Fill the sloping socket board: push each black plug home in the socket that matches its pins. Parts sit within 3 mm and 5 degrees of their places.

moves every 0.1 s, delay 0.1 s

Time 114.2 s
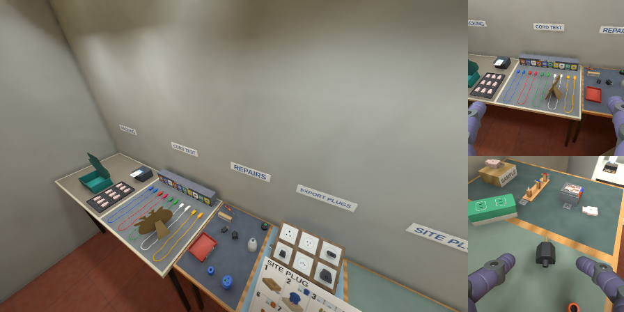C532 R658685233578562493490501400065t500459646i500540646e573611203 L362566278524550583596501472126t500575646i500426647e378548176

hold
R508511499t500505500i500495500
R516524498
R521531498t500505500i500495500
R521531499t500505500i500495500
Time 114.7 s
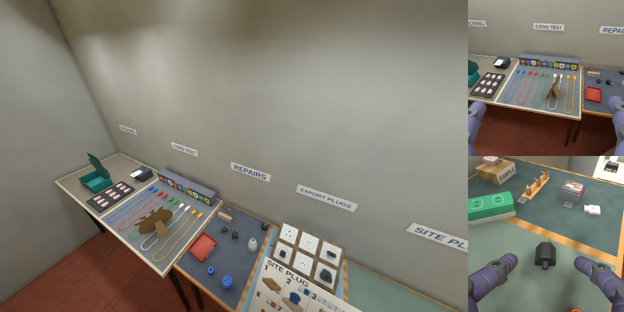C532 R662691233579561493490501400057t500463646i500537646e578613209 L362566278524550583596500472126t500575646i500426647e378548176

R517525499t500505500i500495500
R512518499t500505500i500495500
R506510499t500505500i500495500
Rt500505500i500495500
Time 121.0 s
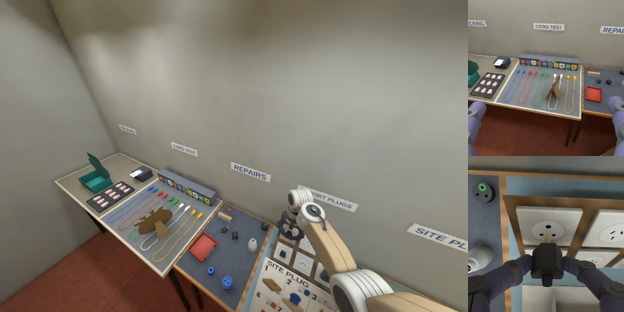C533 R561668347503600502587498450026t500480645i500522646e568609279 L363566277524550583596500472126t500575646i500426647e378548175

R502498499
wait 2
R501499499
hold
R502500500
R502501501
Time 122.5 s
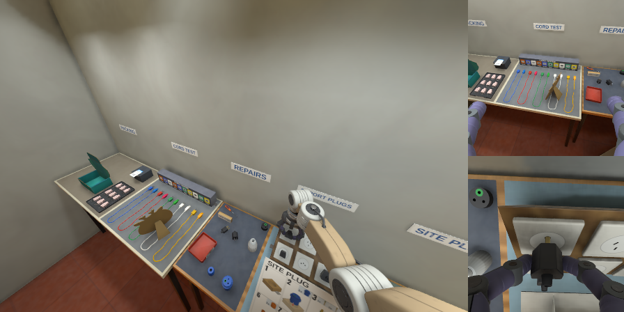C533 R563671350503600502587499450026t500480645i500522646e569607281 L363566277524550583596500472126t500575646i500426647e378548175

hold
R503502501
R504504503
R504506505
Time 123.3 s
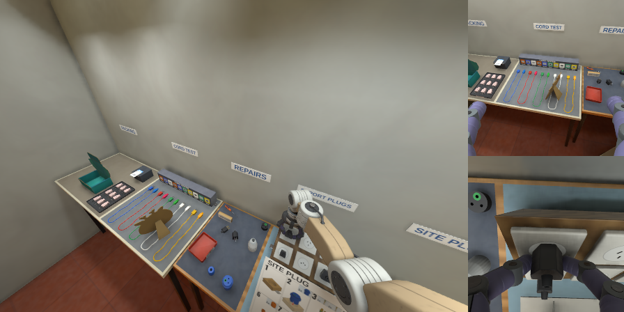C532 R564673352503600502587498450026t500480645i500522646e569605285 L363566278524550583596500472126t500575646i500426647e378548176

Rt500531484i500455473
R505506504
hold
hold
R503502502t500516494i500474490 L506501516500507503500t500488500i500512500
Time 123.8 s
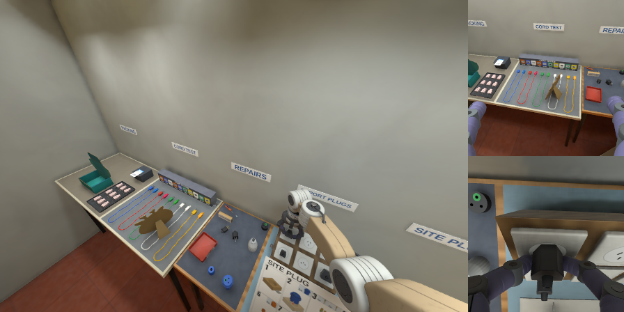C532 R564673353503600502587498450026t500480645i500522645e570605286 L363566278524550583596501472126t500575646i500426647e379548176

R501498499t500499500i500499500 L511503531501515506500
R498488493503500498500t500498500i500502500 L515506545501522509500t500490499i500511499
R496476488509500496500t500497500i500504500 L517508551502526511500t500493499i500510499
R502471488520499497500t500491500i500511500 L519509551504527510500t500494500i500512500
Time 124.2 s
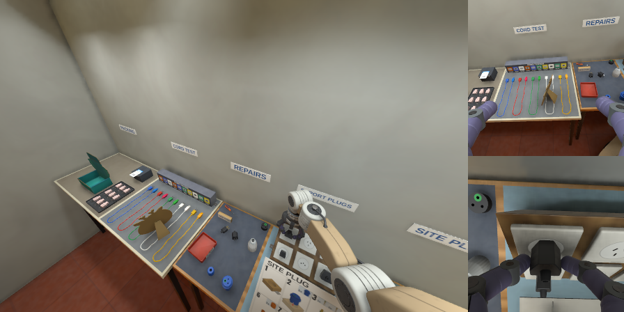C533 R563669349506599508587499450032t500476645i500524646e570609277 L368568293541552574583512446103t500560646i500441646e367543191

R513473490530498500500t500483500i500516500 L520510550507527509500t500494500i500513500
R526475491535493500500t500486501 L523510551509525508500t500494500i500513500
R534475491535488498500i500508500e528515432 L524511552510524506500t500493500i500512500
R542472487532483495500e519508433 L526513552513523503500t500492500i500505500
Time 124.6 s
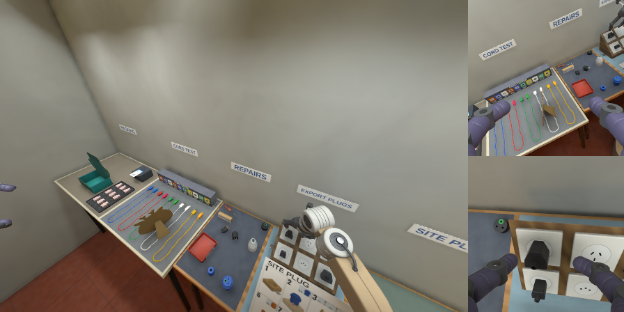C533 R571658348504586550591518462062t500460646i500539646e581619252 L377573314561550561556527422079t500552646i500457646e359545221

R547470482528479491500e515502441 L528515552515522500500t500492500i500504500
R547472477520477487500e524496457 L528517548518518495500t500492500
R545474474514476485500 L532520545521515491500t500501500i500505500
R536480478508479487500 L535526539520509488500t500489499i500522496
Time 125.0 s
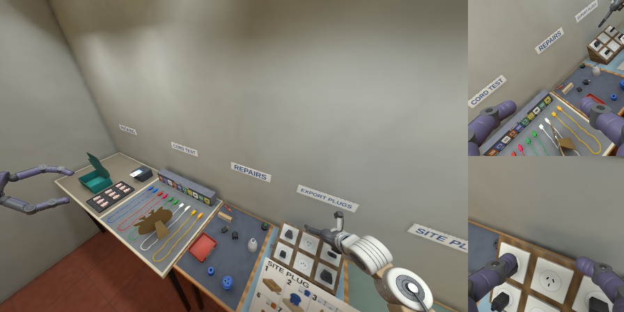C533 R587647341498568573599512492064t500459646i500540646e586619235 L387580332578535552537541417067t500544646i500460646e362549243

R526486483504485490500 L538530533516504486500t500495500i500507500
R514492490502492495500 L540534524510498485500t500497500i500494501
L541536517505492486500
R501499498500499500500 L540537509499487487500e516566474
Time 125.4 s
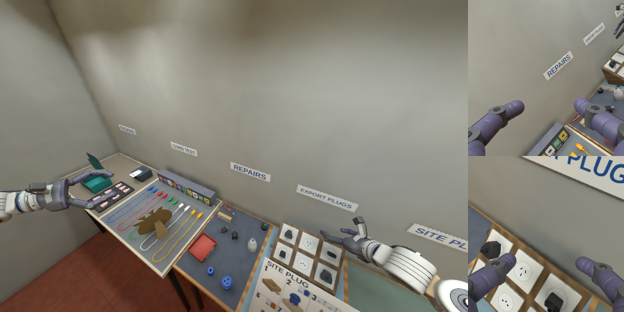C533 R595642335492564576599500511064t500459646i500540646e599614228 L406594346584508554544549425059t500539646i500464647e371572255

R501499499 L540537503495483487500
L540537498491480487500
L540539494487477487500
L535541490484475488500
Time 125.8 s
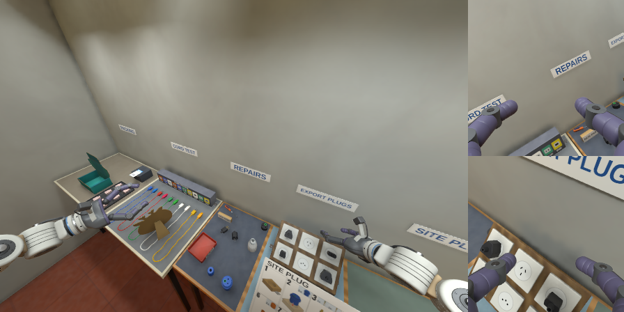C533 R595642336492564576599500511064t500459646i500540646e600614228 L423611347568502573569530434062t500540646i500461647e381598239

L528544485483473489500
L519548479481472491500
L509547475479473494500
L498547471478474496500e532515462
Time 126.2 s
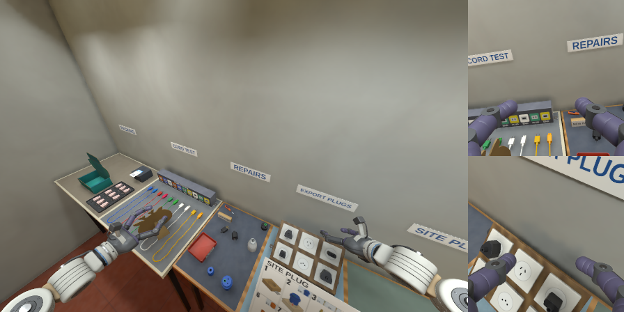C533 R595642336492564576599500511064t500459646i500540646e600614229 L430631340538517591592505460062t500540646i500461647e397612221

L490545470478476498500
L482542469479479499500
L477540468479480501500
L473536469480482502500
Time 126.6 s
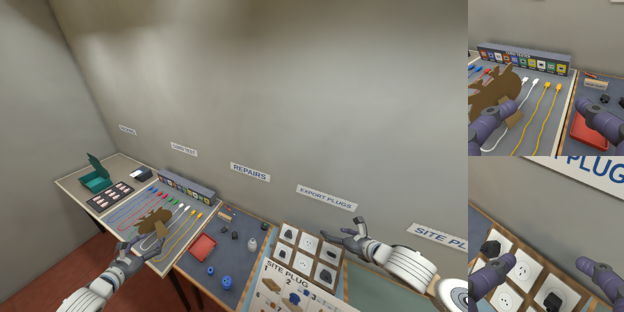C533 R595643336492564576599500511064t500459646i500540646e599614229 L423650328510545589599496491062t500540646i500461647e407615209

L471533471481484503500
L474526476485488503500
L480518482489492502500
L488509489494495501500
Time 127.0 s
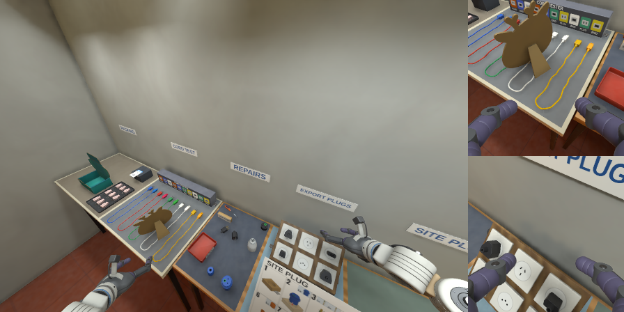C533 R595643336492565576599500511064t500459646i500540646e599614229 L412662318494563577600499509062t500540646i500461647e409615205

hold
hold
hold
hold
hold
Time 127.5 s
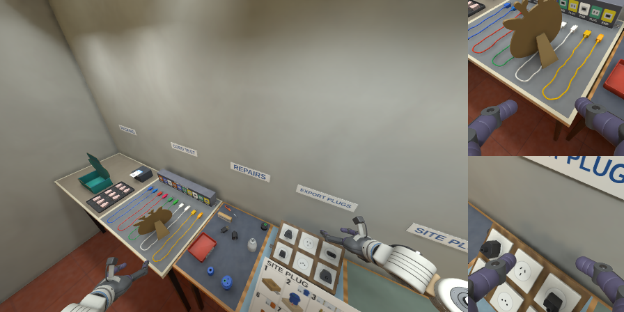C533 R595643336492565576599500511064t500459646i500540646e599614229 L411663317492565576599500511062t500540646i500461647e410615205

R498498498 L500498499
hold
hold
hold
B500500498
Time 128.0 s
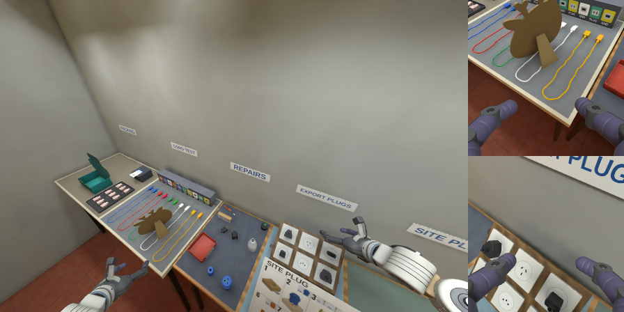C533 R595642336492565576599500511064t500459646i500540646e599614229 L411663317492565576599500511062t500540646i500461647e410615205

B502500490
B504500477
B507500464
B509500451
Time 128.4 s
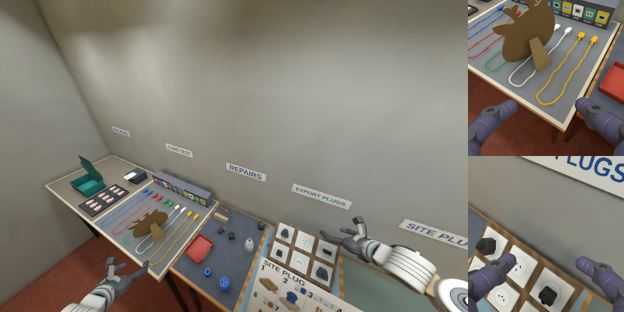C533 R595642336492564576599500511064t500459646i500540646e599614229 L411663317492564576599500511062t500540646i500461647e410615205

B511500440
B513500431
B514499426
B515499421
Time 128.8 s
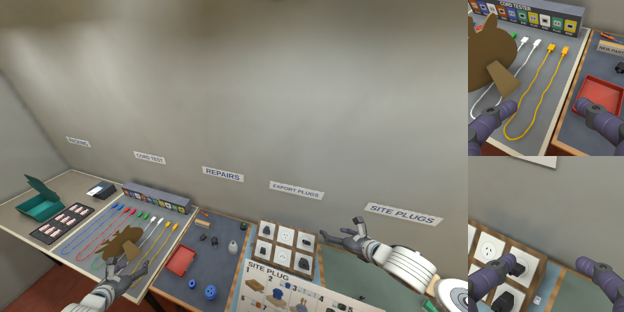C533 R595642336492564576599500511064t500459646i500540646e599614231 L411663317492565576599500511062t500540646i500461647e411615202

L500498499 B515499419
B515499421
B514499426
B512500433
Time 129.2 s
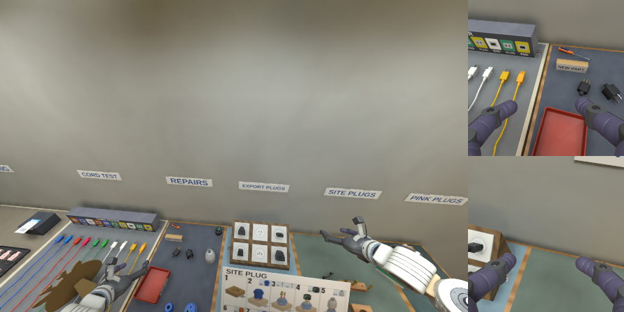C533 R595642336492565576599500511064t500459646i500540646e599614231 L411663317492565576599500511062t500540646i500461647e410615202

B511500442
B509500454
B506500467
B503500480
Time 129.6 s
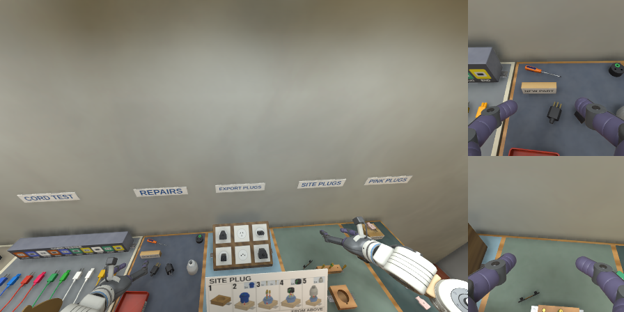C533 R595642336492565576599500511064t500459646i500540646e599614228 L411663316492565576599500511062t500540646i500461647e410615205

hold
hold
hold
hold
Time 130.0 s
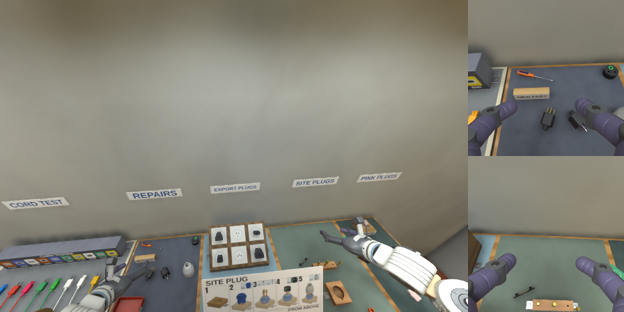C533 R595642336492564576599500511064t500459646i500540646e599614229 L411663316492565576599500511062t500540646i500461647e410615205

L498512499496506501500
L497525499492513501500
L495537498488518501500
L494541497486520501500
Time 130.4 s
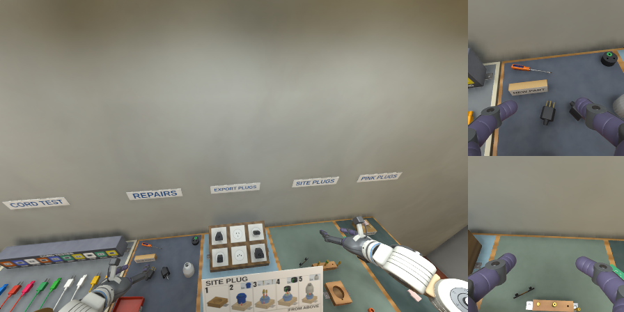C533 R594642336492564576599500511064t500459646i500540646e599614229 L411670316500570572600501499062t500540646i500461647e406614208

L494535497488517500500
L495525497491513500500
L498512497495507500500
L500503498498503500500
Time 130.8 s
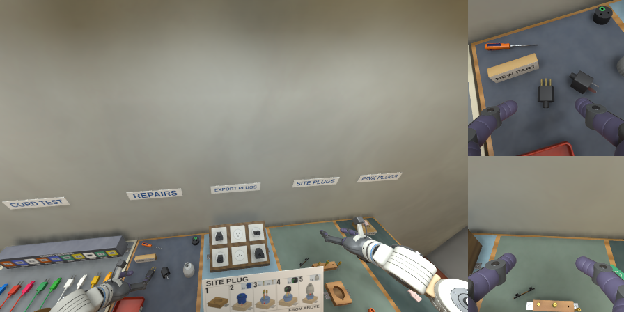C533 R595642336492565576599500511064t500459646i500540646e599614229 L409684315513580559597501478062t500540646i500461647e398612218

hold
hold
L501511506t500495500i500505500
L502523512
L503530515500501500500t500495500i500505500
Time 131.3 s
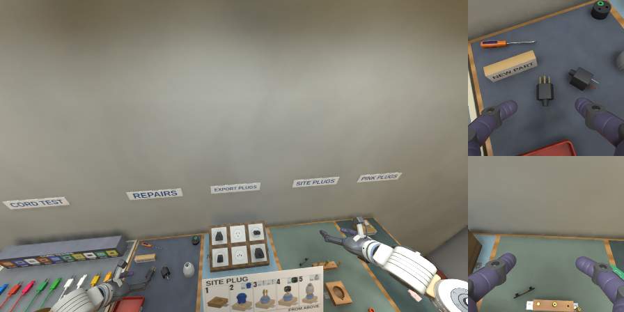C533 R595642336492564576599500511064t500459646i500540646e599614229 L409688317514580558597500476058t500537646i500463647e399613224

L504530513t500495500i500505500
L503525510t500495500i500505500
L502518507t500495500i500505500
L501508503t500495500i500506500
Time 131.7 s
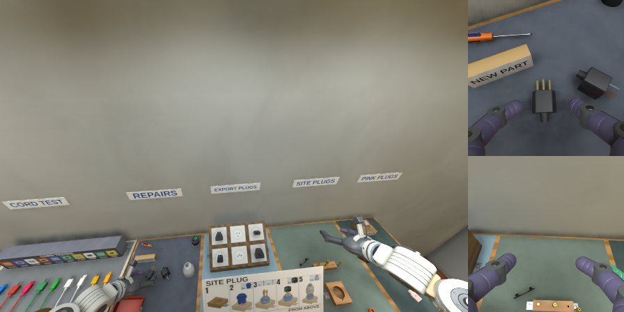C533 R595642336492565576599500511064t500459646i500540646e599614229 L411699322515580558597500475046t500531646i500469647e404615233

Lt500495500i500506500
Lt500495500i500505500
Lt500495500i500506500
Lt500495500i500506500
